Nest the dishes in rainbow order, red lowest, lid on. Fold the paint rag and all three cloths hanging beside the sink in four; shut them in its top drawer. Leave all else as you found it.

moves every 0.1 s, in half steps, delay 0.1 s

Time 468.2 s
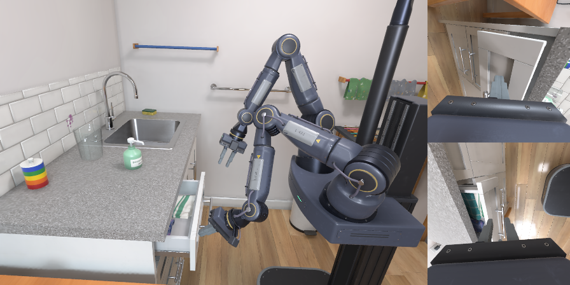C523 R514625485462591484593538496026e572503506 L490660418422560521439420503000e551562452

L452498501501500519500
L452498501501500519500
L454498501501500517500
L454498501501500517500
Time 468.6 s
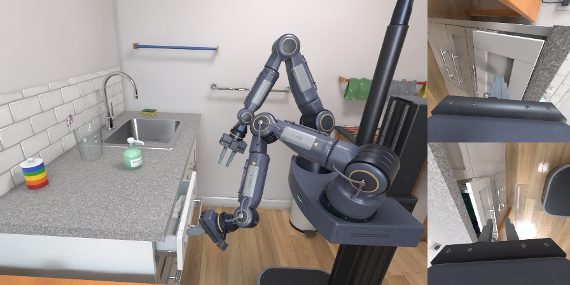C523 R514625485462591484593538496026e572503506 L480660419415549521451413502000e548569451

L460498501500500515500
L466498501501500513500
L473498501500500508500
L475498499500500506500
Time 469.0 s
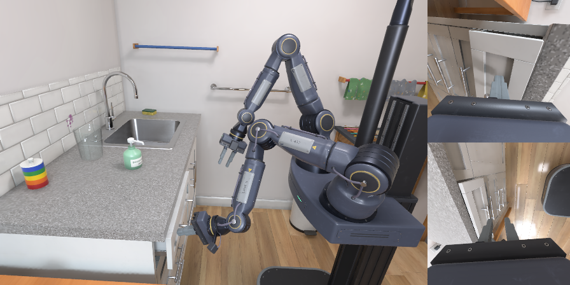C523 R514625485462591484593538496026e572503506 L472660419411541521459409502000e547574449

L477498500
L477498500501500504500
L477498500
L477498500499500504500e499514498
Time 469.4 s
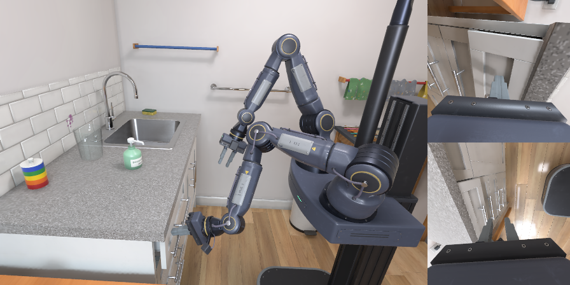C523 R514625485462591484593538496026e572503506 L467660419410538521462408502000e545576447

L479498500499500504500
L482498499501500504500
hold
hold
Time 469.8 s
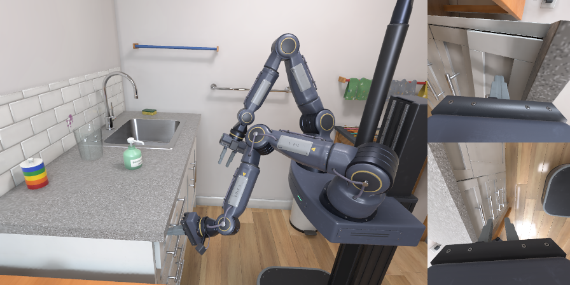C523 R514625485462591484593537496026e571503506 L462660419409535521464407502000e545578447

L502498499
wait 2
L500500500
L496500501
L492500500
L489500501
